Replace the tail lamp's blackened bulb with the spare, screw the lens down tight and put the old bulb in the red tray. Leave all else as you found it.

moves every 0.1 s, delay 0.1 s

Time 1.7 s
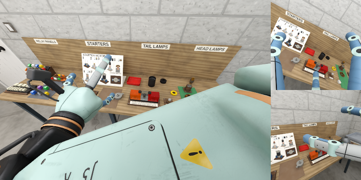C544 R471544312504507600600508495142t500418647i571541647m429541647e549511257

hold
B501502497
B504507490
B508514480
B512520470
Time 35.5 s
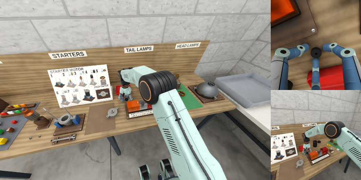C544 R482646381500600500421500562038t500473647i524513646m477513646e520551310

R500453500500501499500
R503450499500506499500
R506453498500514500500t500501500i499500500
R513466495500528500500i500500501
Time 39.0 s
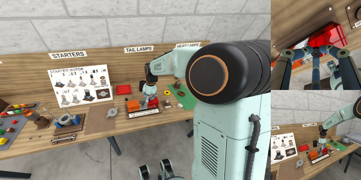C544 R525627361500600500567500426020t500484646i516509646m484510645e543523287

R499499500500475500500
R500500500500461500500
R500499500500450501500m515492492
R500499499500446501500t500511494i485491491m516492491
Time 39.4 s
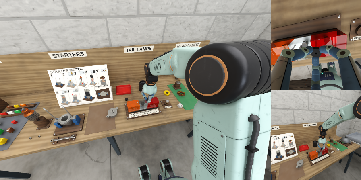C544 R525627361500600500596500471019t500484646i515509645m483509646e543524287

R500500500500445500500t500513493i483489489m519491489
R500499500500445500500t500515492i480488488m521490488
R500499500500444501500t500516491i480488487m522489486
R500499500500444501500
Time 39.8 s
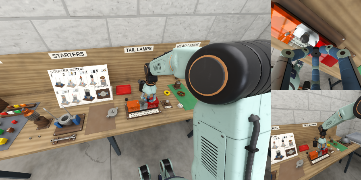C544 R524627361500600500586500551019t500484645i515509645m484509645e543523287

R500499500500445500500
R500499500500445500500
R500499501500445501500
R501499501500446501500
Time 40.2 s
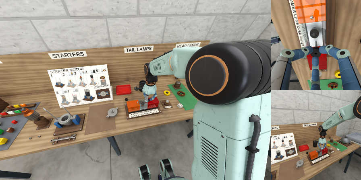C544 R524627361500600500530500595019t500483645i515508645m484508645e542523287

R500499501500446500500
R500499501500445500500
R500499501500445501500
R500499501500445501500t500517491i480490488m522491487
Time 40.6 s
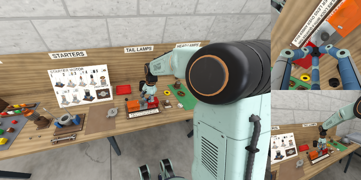C544 R525627361500600500450500587019t500483645i515508645m484508645e542523287

R500499501500445500500
R500499501500445500500
R499499502500444501500
R499499502500444501500
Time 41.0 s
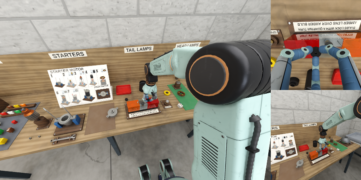C544 R525627361500600500401500511019t500483645i515508645m484508645e542523287

R499500501500446501500
R499500501500445501500
R499499501501445500500
R499499501501445500500
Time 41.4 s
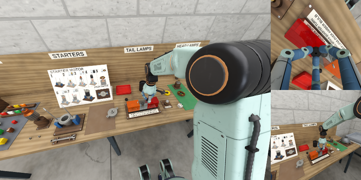C544 R525627361500600500418500443019t500483645i516508645m485509645e542523287

R498500501500446501500t500513494i484492491m516492491
R498500501500457501500t500504498i494497497m506497497
R499500500500471500500t500499500i501500500m499500500
R499500500500494500500t500497500i502501500m497501500
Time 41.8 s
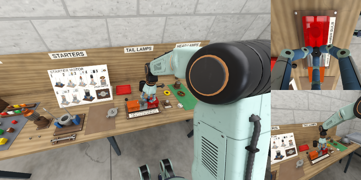C544 R525627361500600500479500402021t500483645i517509646m484510645e542523287

R499500500500518500500t500496500i503502500m497502500
R499500500500538500500
R500500500500550500500m499501500
R500500500500553499500t500498500i501501500m499501500
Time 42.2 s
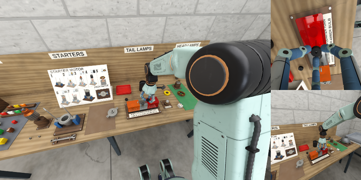C544 R524627361500600500444500417028t500479645i520510646m481511645e543523287

R500500500500555499500t500497501i502501501m498501501
R500500500500556500500t500497501i502502501
R500500500500554500500m498501501
R500500500500555500500t500498500
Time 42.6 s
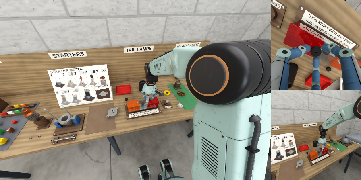C544 R524627361500600500400500496032t500476646i521512647m479512646e543523287

R500500500500555500500t500499500
R500500500500555500500m499500500
R500500500500554499500
R500500500500556499500
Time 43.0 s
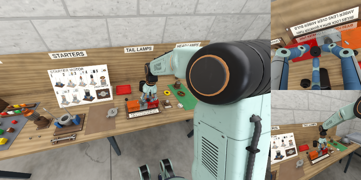C544 R524627361500600500429500571034t500475646i522512647m478512646e542523287

R500500500500555500500
R500500500500556500500
R500500500500555500500
R500500500500555500500
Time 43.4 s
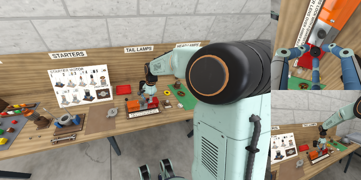C544 R524627361500600500505500600034t500475646i522512647m478512646e542523287

R500500500500555500500
R500500500500556500500
R500500500500556499500
R500500500500556499500
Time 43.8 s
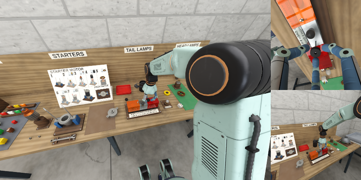C544 R524627361500600500577500564034t500475646i522512647m478512646e542523287

R500500500500555500500
R500500500500554500500
R500500500500554499500t500504500i495497500m504498500
R500500500500555499500
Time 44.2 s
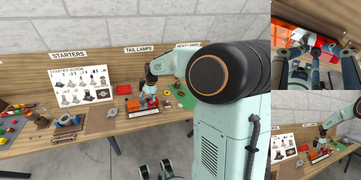C544 R524627361500600500600500496034t500475646i522512647m478512646e542524287

R500500500500553500500t500504501
R500500500500544500500t500504500i497498499m504498500
R500500500500532499500t500502499i496498498m503498499
R500500500500517499500t500508496i488493494m511494495
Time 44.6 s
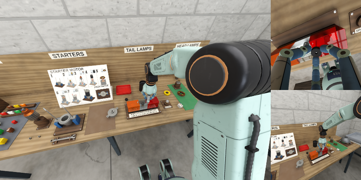C544 R525627361500600500570500429023t500481646i517509646m483510646e542524288

Rt500514493i480489489m518489489
Rt500517492i476487485m522487486
hold
R499499500500498500500t500515492i477489486
R499499499500489500500
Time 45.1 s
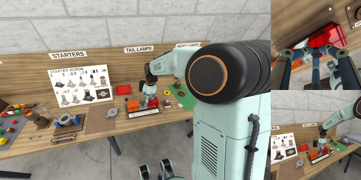C544 R525627361500600500567499426018t500483645i515507645m484509645e542524288

R499499499500476501500
R500499500500461501500
R500499500500450501500
R500499499500446500500
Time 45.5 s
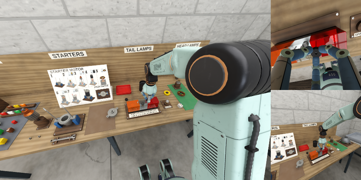C544 R525627361500600500592500462018t500483645i515507645m484509645e543524288

R500499499500446500500
R500499500500446501500
R500499500500444501500
R500500500500445501500
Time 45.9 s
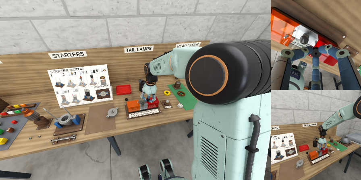C544 R525627361500600500591500542018t500483645i515507645m484509645e543523287

R500500500500446500500
R500499500500445500500
R500499500500445501500
R501500501500446501500
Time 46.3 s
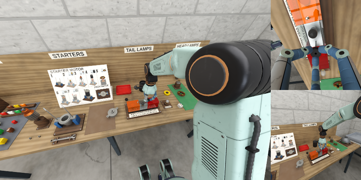C544 R524627361500600500530500596018t500483645i514507645m484508645e543523287

R501500501500446500500i478491486m523489486
R500499501500445500500
R500500501500445500500
R500500501500444501500
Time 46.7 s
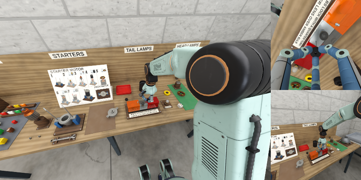C544 R525627361500600500451500587018t500483645i515507645m484508645e543523287

R500499501500444501500
R500500502500445500500
R500500502500444500500
R499500502500444500500
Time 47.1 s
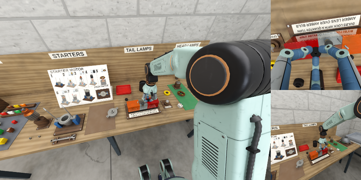C544 R525627361500600500402500522018t500483645i515507645m484509645e543523287

R499500502500445501500
R499500501500445501500
R499500501500444500500
R499500501500445500500
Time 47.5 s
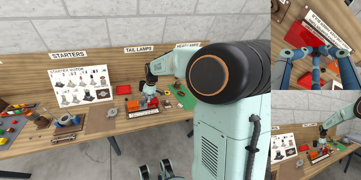C544 R525627361500600500418500442018t500483645i515507645m485509645e542523287

R498500501500447501500t500512494i482493490m516491491
R498500501500457501500t500504498i493498497m506497497
R499500500500470500500t500499500i501500500m499500500
R499500500500495500500t500497500i502501500m497501500
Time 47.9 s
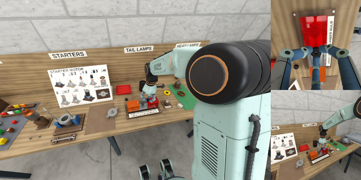C544 R525627361500600500475500403020t500482645i516507646m484510645e542523287

R499500500500518500500t500496500i503502500m497502500
R499500500500537500500
R499500500500550500500
R500500500500554500500
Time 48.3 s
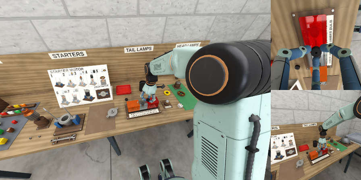C544 R524627361500600500444500417028t500478645i520509646m481511645e543523287

R500500500500556499500t500499500i502502500m499500500
R500500500500555499500t500498501m498501501
R500500500500555500500t500497501i502502500
R500500500500554500500i501502501m498501501
